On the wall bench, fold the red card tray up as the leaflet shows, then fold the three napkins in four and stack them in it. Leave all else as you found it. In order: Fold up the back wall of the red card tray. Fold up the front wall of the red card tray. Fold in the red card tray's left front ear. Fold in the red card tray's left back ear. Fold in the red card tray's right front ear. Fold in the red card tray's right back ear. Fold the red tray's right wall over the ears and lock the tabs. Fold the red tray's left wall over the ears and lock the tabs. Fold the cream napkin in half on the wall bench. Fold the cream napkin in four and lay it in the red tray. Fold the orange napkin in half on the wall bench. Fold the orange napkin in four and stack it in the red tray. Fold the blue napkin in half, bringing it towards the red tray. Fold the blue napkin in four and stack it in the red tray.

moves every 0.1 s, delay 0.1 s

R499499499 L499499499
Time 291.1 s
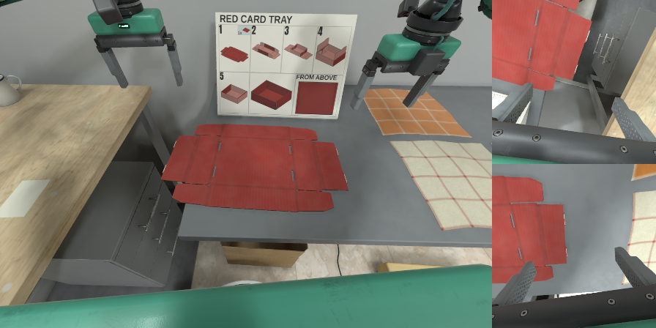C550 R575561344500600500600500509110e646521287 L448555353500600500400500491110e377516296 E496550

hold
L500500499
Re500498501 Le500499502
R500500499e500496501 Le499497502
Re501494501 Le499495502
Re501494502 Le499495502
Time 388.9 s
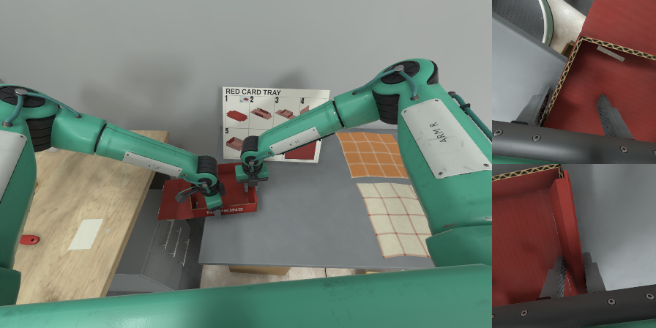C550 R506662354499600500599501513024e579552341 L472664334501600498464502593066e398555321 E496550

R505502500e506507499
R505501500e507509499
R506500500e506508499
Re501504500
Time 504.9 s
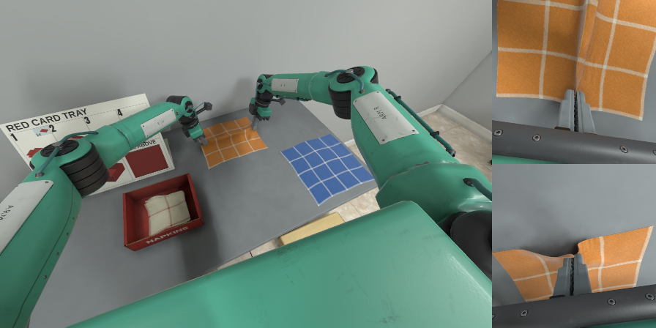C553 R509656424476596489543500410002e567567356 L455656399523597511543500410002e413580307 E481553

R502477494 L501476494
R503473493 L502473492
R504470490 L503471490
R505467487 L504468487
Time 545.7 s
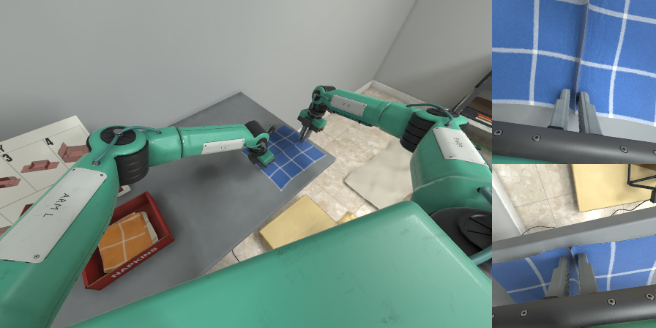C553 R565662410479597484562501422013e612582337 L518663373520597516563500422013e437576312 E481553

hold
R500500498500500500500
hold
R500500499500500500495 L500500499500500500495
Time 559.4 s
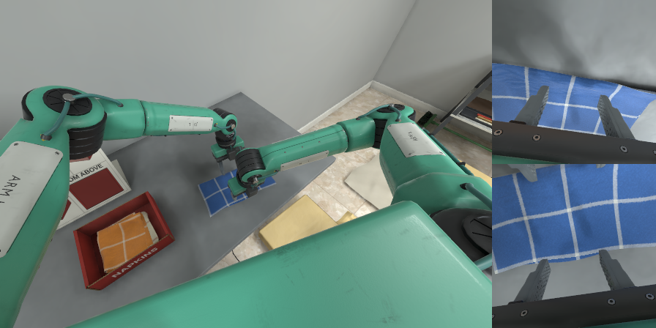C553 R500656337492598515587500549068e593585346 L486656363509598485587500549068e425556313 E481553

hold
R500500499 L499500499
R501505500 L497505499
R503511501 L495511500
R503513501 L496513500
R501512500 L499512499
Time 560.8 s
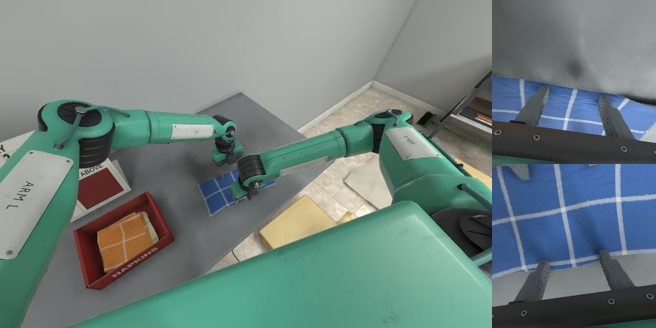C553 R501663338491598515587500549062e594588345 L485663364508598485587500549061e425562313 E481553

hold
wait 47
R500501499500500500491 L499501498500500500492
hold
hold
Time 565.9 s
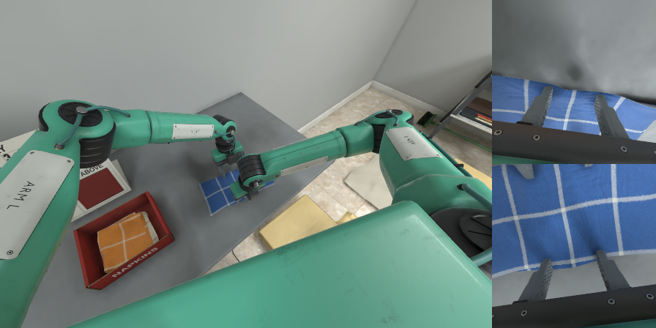C553 R501663338491598515587500549053e594588345 L485663364508598485587500549054e425562313 E481553

hold
R500501499500500499493 L499501499500500500493
hold
R500501499500500500500
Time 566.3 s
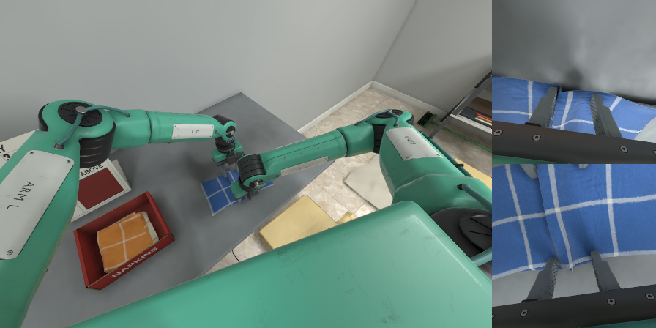C553 R501663338491598515587500549046e594588345 L485663364508598485587500549047e425562313 E481553

R500501499500500500492 L499501499500500499492
hold
hold
R499501499500500500492 L499501498500500500492
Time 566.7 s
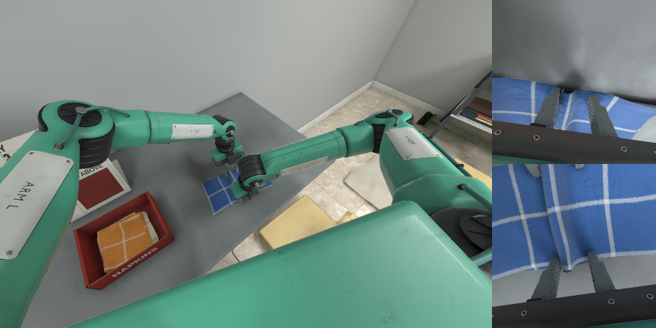C553 R501663338491598515587500549039e594588345 L485663364509598485587500549039e425562313 E481553

hold
R500501499
R500501499500500499492 L500501499501500500492
hold
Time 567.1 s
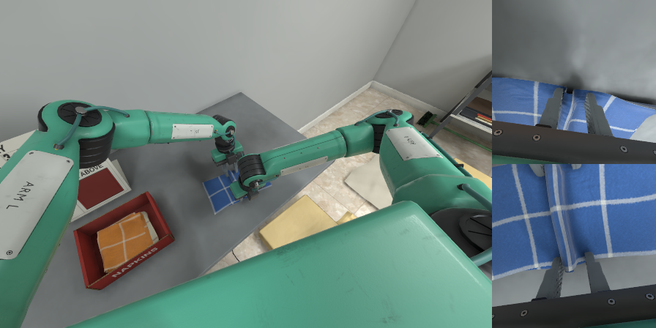C553 R500663338491598515587501549023e594588345 L485663364509598485587500549024e425562313 E481553

L499501498500500500500
hold
hold
R500501499500500500492 L499501498500500500492
hold
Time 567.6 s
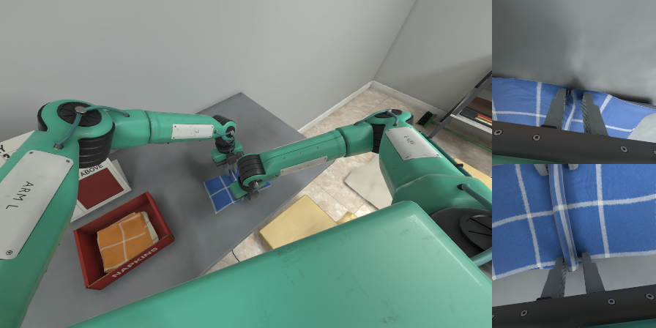C553 R500663338491599515587500549015e594588345 L485663364509598485587500549015e425562313 E481553

hold
R500501499501500500494 L499501499500500500494
hold
hold
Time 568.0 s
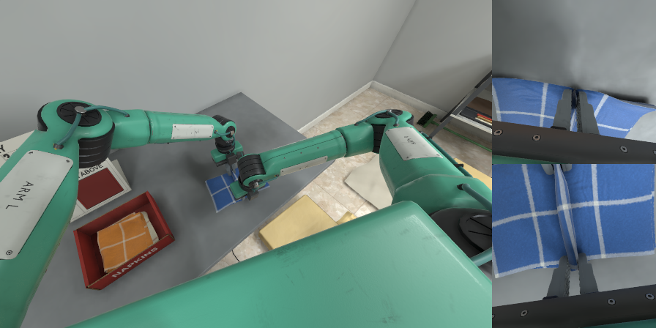C553 R500663338491598515587500549012e594589345 L485663364509599485587500549008e425562313 E481553

hold
R500501499500500499494 L499501498500500500495
hold
R500501499500500500495
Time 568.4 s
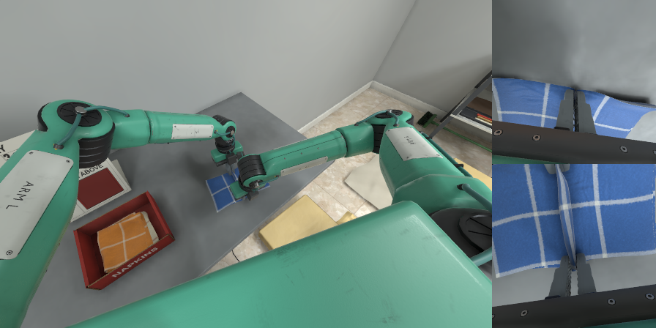C553 R500663338491598515587500549009e594589345 L485663364509599485587500549003e425562313 E481553

R500501499500500500495
hold
hold
R500498499e499496502 L499498499
R500495499 L499494499
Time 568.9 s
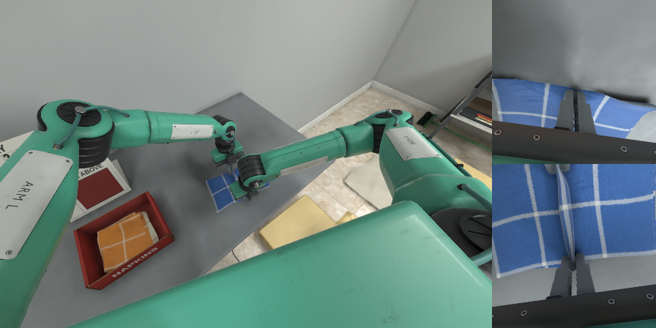C553 R500663338491598515587500550007e594588345 L485663364509599485587500549003e425562313 E481553

R500490499 L500489499
R500485499 L500485498
R500480498 L499481498
R499476499 L499476499
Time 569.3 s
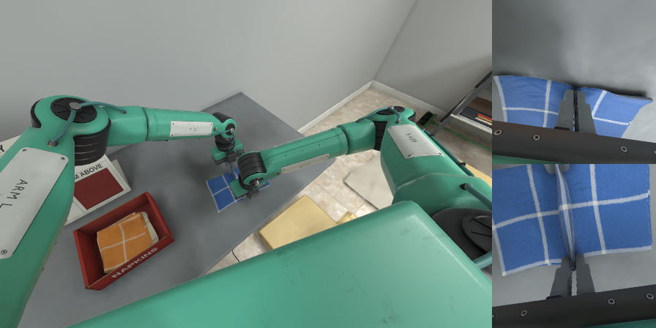C553 R501660337491598515587500550007e594586345 L485660363509598485587500549003e424559313 E481553

R499470499 L499470499
R499466499 L498465499
R498461497 L497461498
R496459497 L496458497
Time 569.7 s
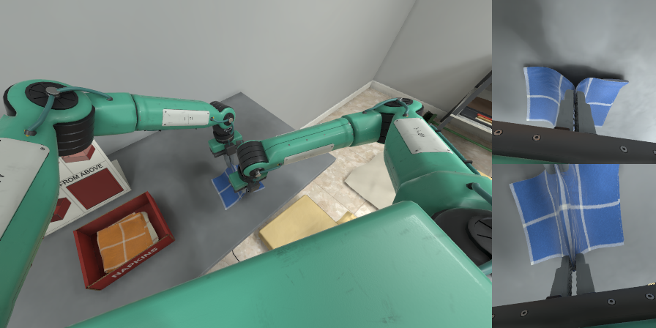C553 R501648337491598515587500550007e595581347 L485648363508599485587500549003e421552312 E481553

R493458495 L494457496
R492458495 L491458495
R490462494 L490462494
R488466493 L488466493
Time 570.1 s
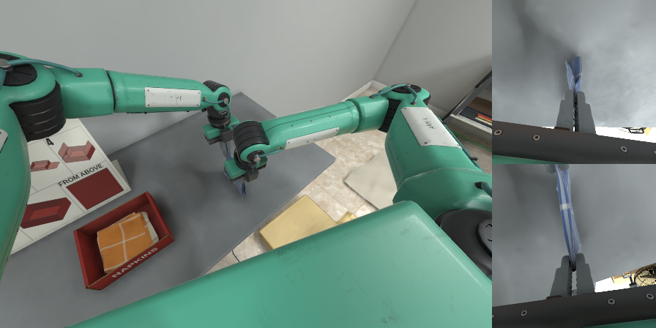C553 R499631336491598515587500550007e593573350 L483631362509599485587500549003e417540310 E481553

R487473491 L487473492
R486478491 L486478492
R487484492 L488484492
R490488494 L490487493
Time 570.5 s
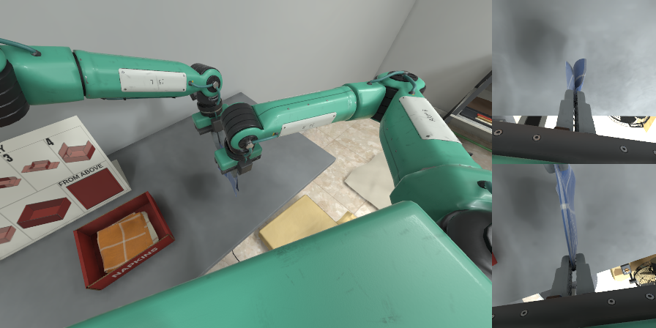C553 R493618333491598515587500550007e584567353 L477618359509599485587500549003e409531306 E481553

R493491495 L492491495
R494493496 L494493496
R496496497 L497496497
hold
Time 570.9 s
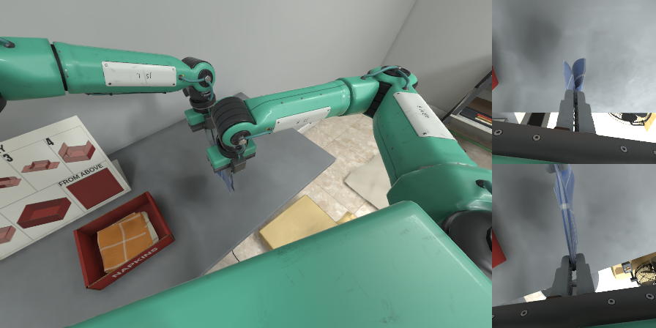C553 R490615331491598515587500550007e581565354 L474615357509598485587500549003e407529304 E481553

hold
hold
hold
hold
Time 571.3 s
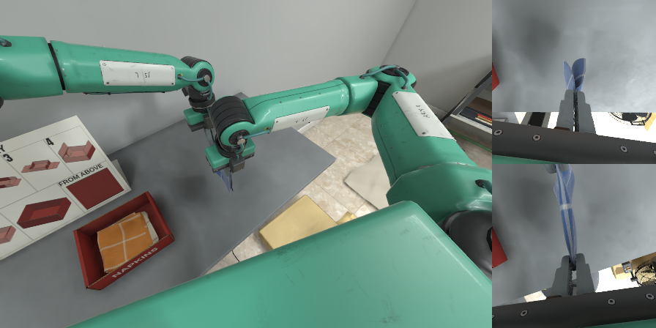C553 R490615331491598515587500550007e581565354 L474615357509598485587500549003e407529304 E481553

R500500498
hold
hold
hold
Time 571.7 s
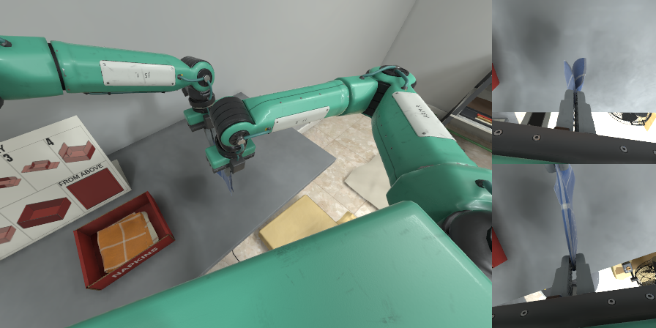C553 R490615331491598515587500550007e581565354 L475615357509598485587500549003e407529304 E481553

hold
hold
hold
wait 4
B500500509
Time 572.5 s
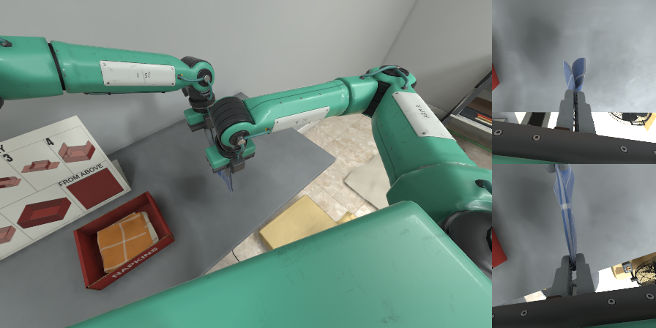C553 R490615331491598515587500550007e581565354 L475615357509598485587500549003e407529304 E481553

B500500525
R499499498 B500500543
L497500498 B500500556
B500500562
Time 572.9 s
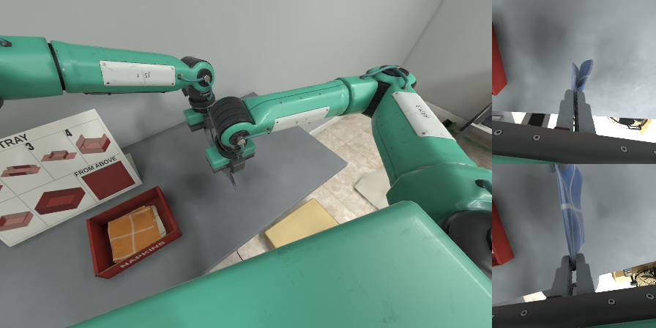C553 R490615331491598515587500550007e581566354 L474615357509598485587500549003e406529304 E481553

B500500561
B500500551
B500500535
B500500517
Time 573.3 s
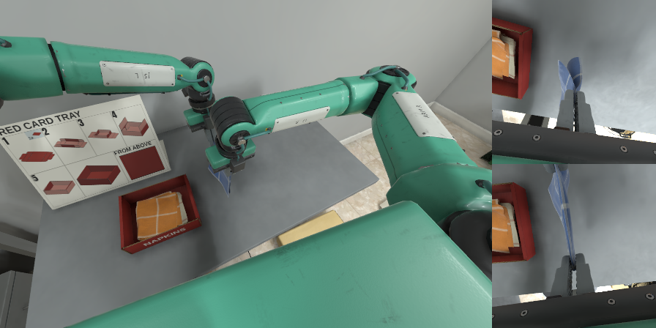C553 R490615331492598515587500550007e584565353 L475615357509598485587500549003e408529306 E481553

hold
hold
hold
hold
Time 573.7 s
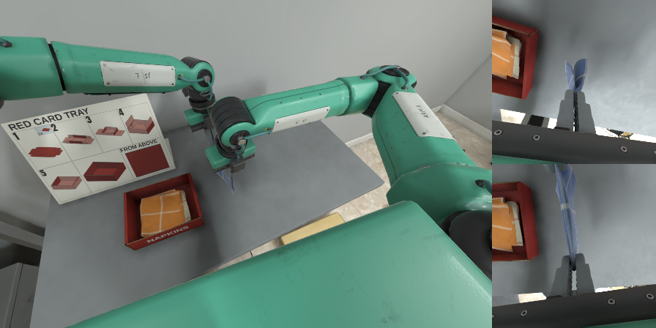C553 R490615331491598515587500550007e581565354 L474615357509598485587500549003e407529304 E481553

hold
hold
hold
hold
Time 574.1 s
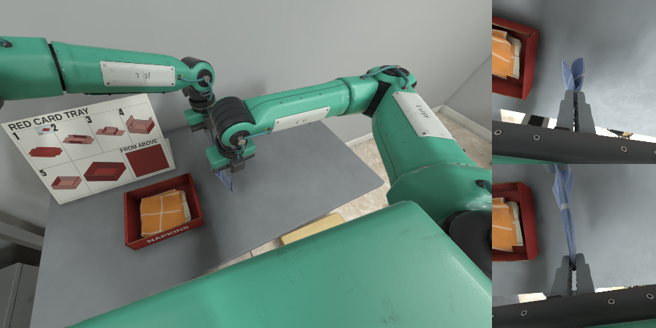C553 R490615331491598515587500550007e582565354 L475615357509598485587500549003e407529304 E481553

hold
hold
hold
hold
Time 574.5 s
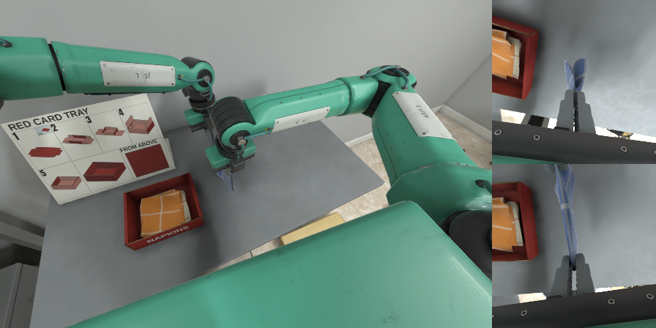C553 R490615331491598515587500550007e581565354 L475615357509598485587500549003e407529304 E481553

hold
hold
hold
hold
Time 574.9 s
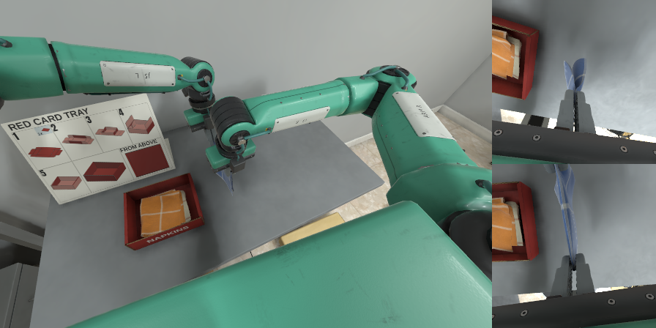C553 R490615331491598515587500550007e581565354 L474615357509598485587500549003e407529304 E481553

R496499497 L496498497
R492499495500501500500 L493498495
R489498494 L490498494500501500500
R488498493500501500500 L489498494
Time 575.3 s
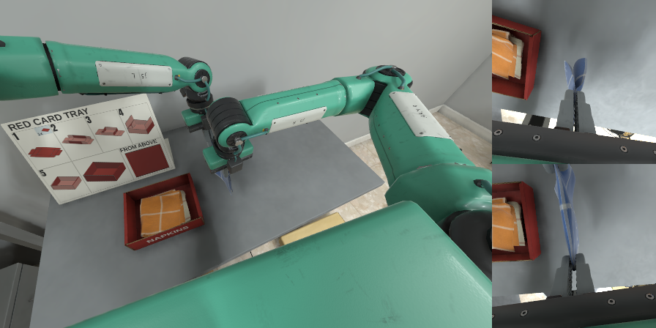C553 R488615330491598515587500549007e579566354 L473615356509598485587500549003e405529304 E481553

R487497492500501500500 L488497493500501500500
R485497491500501500500 L486497492500501500500
R481497490500502500500 L483497491500502500500
R478498488500502500500 L480498489500502500500
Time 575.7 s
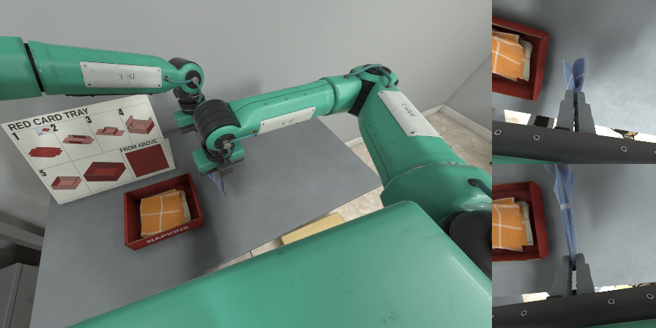C553 R483614327492598515588500548007e573566355 L468614354508598485588500548003e401528301 E481553

R475498487500502500500 L477498488500502500500
R473498485500502500500 L474498487500502500500
R469499484500503500500 L472498486500503500500
R467499483500503500500 L469499486500503500500
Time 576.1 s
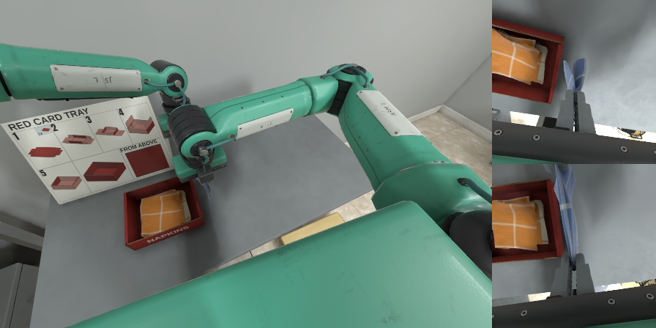C553 R470614321493598516590500544007e555566356 L456613348508598484590500544003e390526295 E481553

R465499483500503500500 L467499485500503500500
R463499482500503500500 L466499484500503500500
R462500482500503500500 L466499484500504501500e477498481
R462500482500503501500 L465500485500503501500e478497480
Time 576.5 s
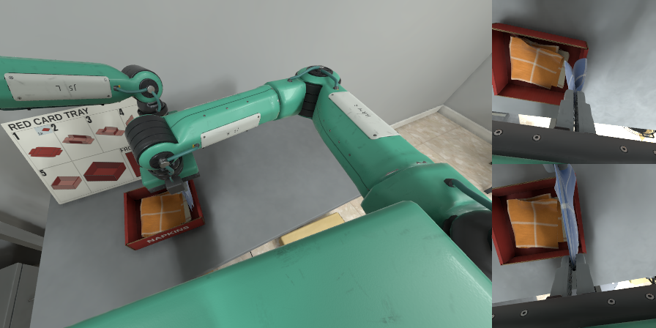C553 R457614315494599516591499541007e542566355 L444614343508598484591499540003e382526289 E481553

R463502483 L464502485500502501500
R465505484500501502500 L465505485499501502500
R467507485499501503500 L467507486
R469508486 L470508488499500502500
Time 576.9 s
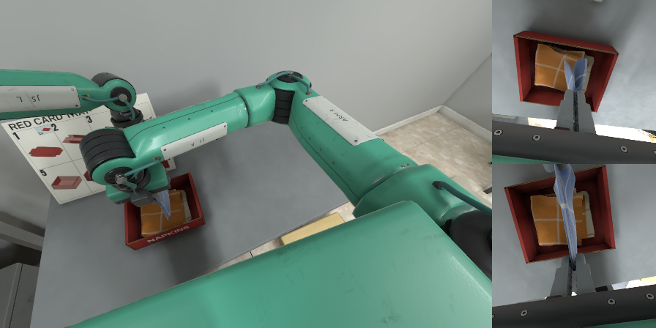C553 R440616308492598516593501538007e522567349 L428616336505598483593501538003e371526278 E481553

R473511487499500503500 L473511489499500503500
R477513488499500504500 L476513489499500504500
R482515490498500505500 L480514491499500505500
R485514492498500505500 L485514494499500505500
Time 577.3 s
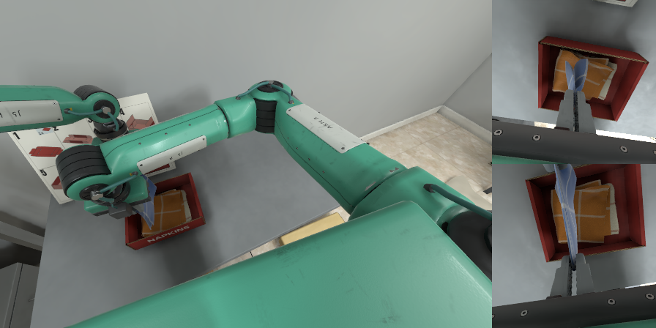C553 R429621304488598514593506537007e514571345 L417621331501598481592506538003e367528274 E481553

R489514494498499505500 L489514496499500505500e498510502
R491513495498499505500 L490513496499500504500e496517502
R493511496499500504500 L492511497499500504500
R495510496499500503500 L495509497499500503500
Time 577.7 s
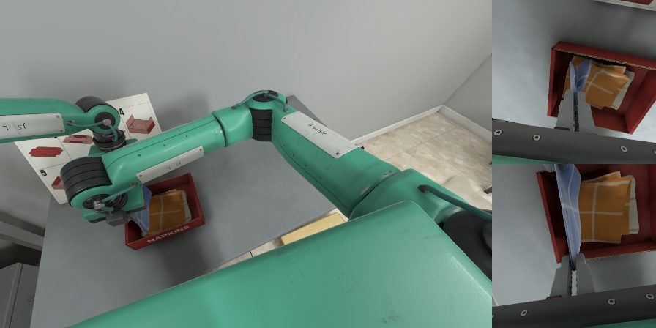C553 R425627302483598512592512537007e513575343 L413627329496598480592511537003e365531273 E481553

R497508496499500503500 L497508498499500503500
R500507498 L498507499
R501504499499500501500 L500504500
R501502499
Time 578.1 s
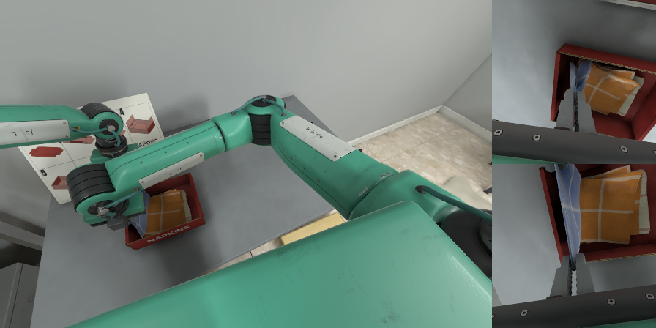C553 R423630301480597511592515537007e513578342 L411630328493597478592515537003e365534274 E481553

hold
hold
R503499499
L501499500500500501500
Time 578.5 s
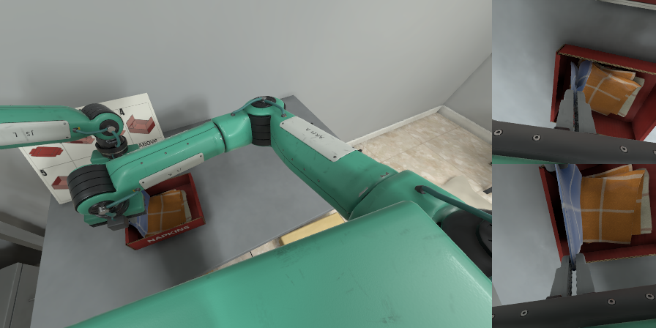C553 R423631301480597511592515537007e513578342 L411630328493597478592515537003e366534274 E481553

hold
hold
hold
hold
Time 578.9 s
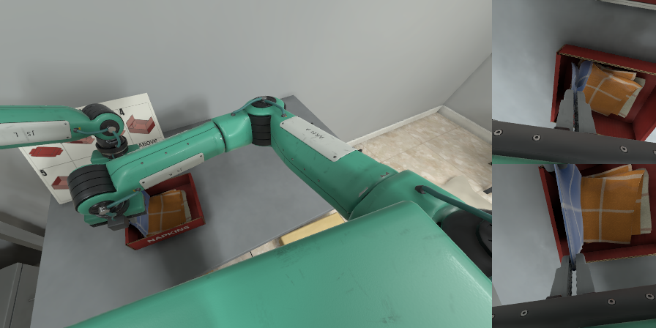C553 R423631301480597511592515537007e513578342 L411631328492597478592516537003e366534275 E481553

hold
hold
hold
hold
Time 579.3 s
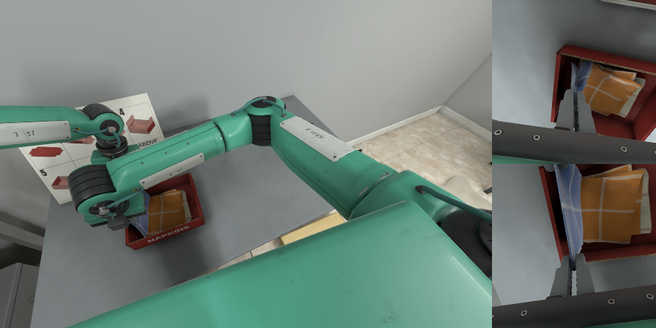C553 R423631301480597511592515537007e513578342 L411631328492597478592516537003e366534275 E481553

R510499502499500503500 L510498503499500503500
R518499505498500506500e528511511 L518499506498500506500
R524501508497500507500 L524501509498500507500
R525504509497499507500 L525504510498500507500
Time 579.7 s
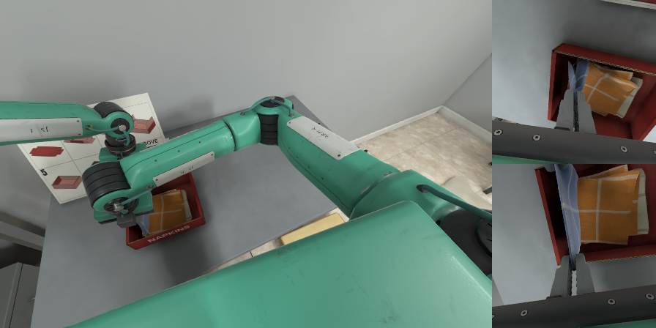C553 R428631303474596509591522536007e522581346 L416631331486596476590522537003e372533281 E481553

R524508508497499507500 L524508509498500507500
R523511508497500507500 L523511508498500507500
R523515507497500506500 L521514508498500506500
R522518507498500505500 L521517508498500505500
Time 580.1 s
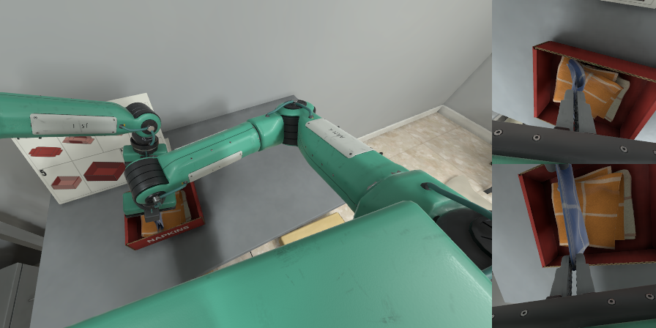C553 R436635306465594505588531536007e533585349 L424634334478594472588531536003e380535290 E481553

R519519506498500504500 L520519507498500504500
R517520505498500504500 L517520505499500504500
R515522504498500505500 L514521505499500504500
R513523504499500505500 L512522504499500504500
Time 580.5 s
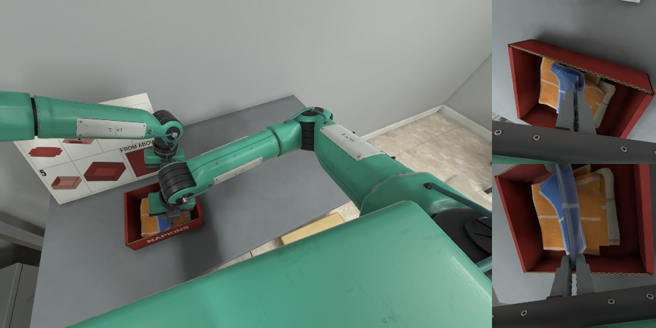C553 R443643309459591502586537535007e546591349 L431643337473591470586537535003e390541298 E481553

R511522503499500503500 L510522503499500504500e517524512
R508520502499500502500 L508521502500501503500e509527507
R505518501 L505518501
R503514500 L502513500
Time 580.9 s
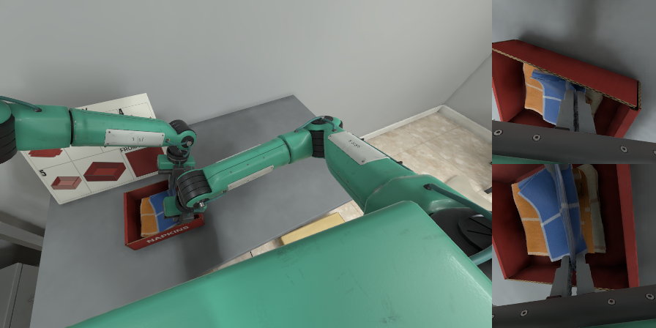C553 R447653311455589501584542534007e556598347 L435653339468589468584542534003e396552303 E481553

R502507499 L501507499
hold
hold
hold
R497491498501500499500 L497490498501500499500
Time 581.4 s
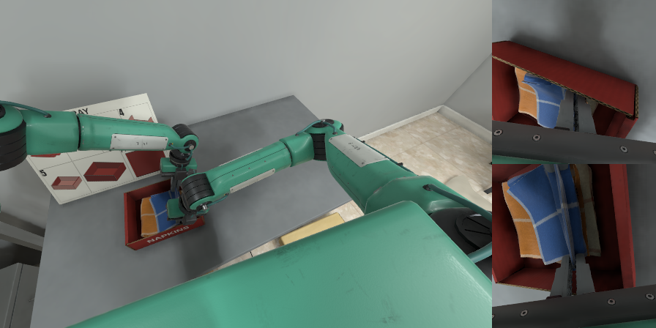C553 R448655311455589501584542534007e556599347 L435655339468589469584542534003e397553304 E481553

R494481496501500497500 L494480497502500497500
R490472494502500494500 L490472496502500494500
R487469493503500491500 L488469494503500492500
R484467492504500491500 L484466493503499491500
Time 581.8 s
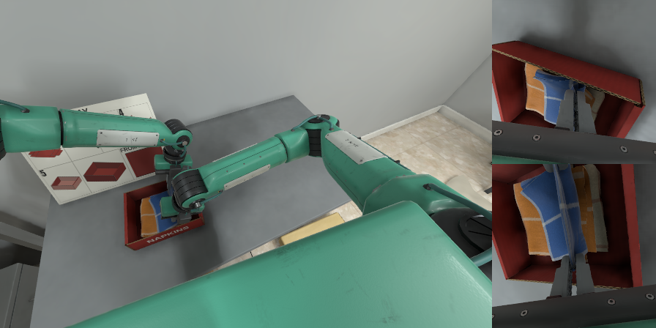C553 R445649310459591502586538535007e550594348 L433649338472591470586538535003e391548300 E481553

R481466491504500491500 L481466492503499491500
R478467490503500491500 L478467490503500491500
R475469488503500491500 L475469489504500491500
R473474487503500493500 L472474488503500492500
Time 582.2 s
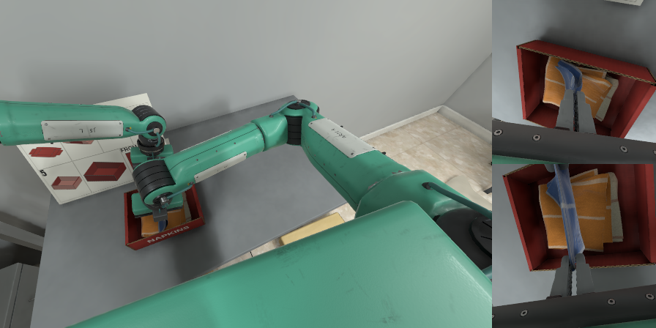C553 R436634307473596508590522537007e528581348 L424634334486596476590523537003e373539284 E481553

R473481487502500495500 L472481488502500495500
R476490489 L475490490
R480498491 L480497492
R487506493 L486505494499500501500
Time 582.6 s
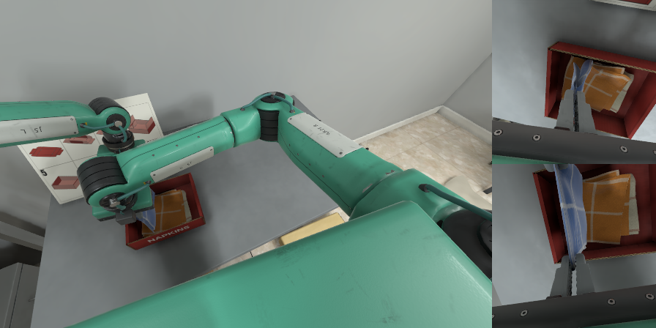C553 R427627303479597510592515537007e517577345 L415627330492597479592515537003e366537276 E481553

R492511495499500502500 L491510496499500502500
R497513497499500504500 L496513498499500503500e505503507
R501512498499500505500 L500511500499500504500e508501510
R503507499 L502506500e506503508
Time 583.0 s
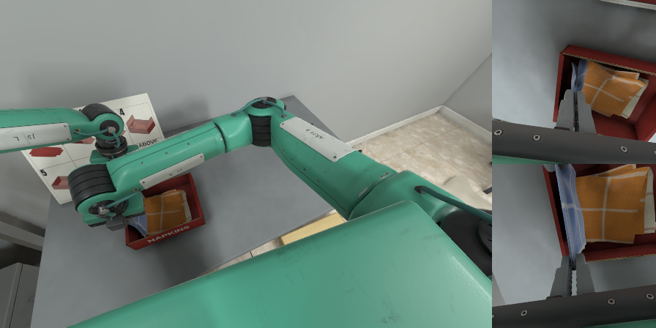C553 R422631301477597510591518537007e515580343 L410632328490597477591519537003e365538275 E481553

R503503499
hold
hold
hold
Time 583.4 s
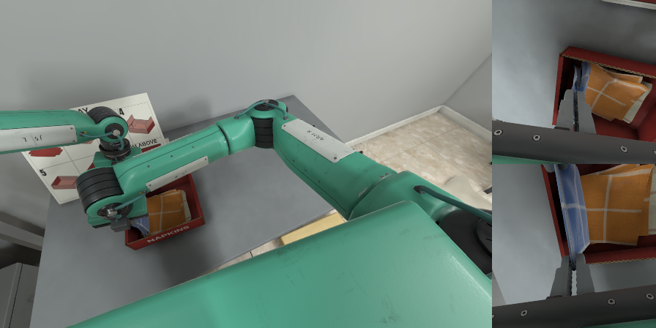C553 R422633300475596509591520537007e515580343 L410633328488596476591520537003e365538275 E481553

R502500499
hold
hold
L501499500
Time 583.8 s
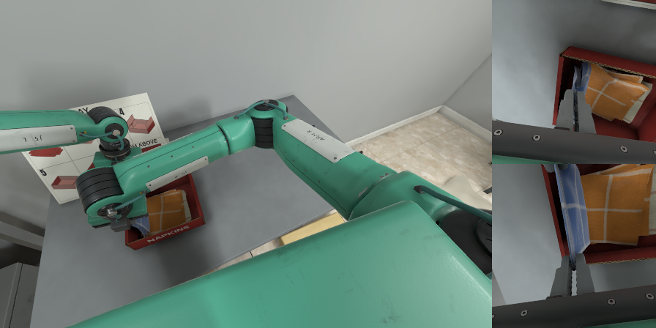C553 R422633300475596509591520537007e515580343 L410633328488596476591520537003e365538275 E481553

hold
R505502500499500501500 L504501501500500502500
R510506502498500503500 L510505503499500503500
R515509505498500505500 L516509506499500504500
R519511507498500505500 L519511508498500505500
R521513507498500505500 L520513507498500505500
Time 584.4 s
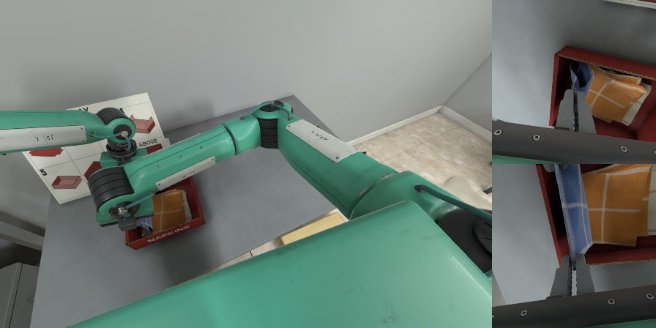C553 R425635302471595507590525536007e523584345 L414635330484595475590525537003e371540282 E481553

R521516506498500505500e531517505 L520514507499500505500
R521517506498500504500e532518504 L520516507499500504500
R522519507498500504500 L521518508499500504500
R522519508498500504500 L522519508499500505500
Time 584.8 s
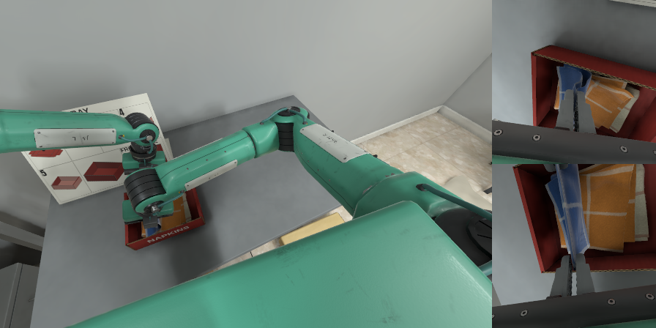C553 R433642305465593505588532535007e535590347 L421642333478593472588531536003e380545292 E481553

R522519507498500505500 L522518508499500505500
R521517507498500505500 L520517507499500505500
R520517506498500504500 L519517506498500504500
R517515505499500504500 L516515505499500504500
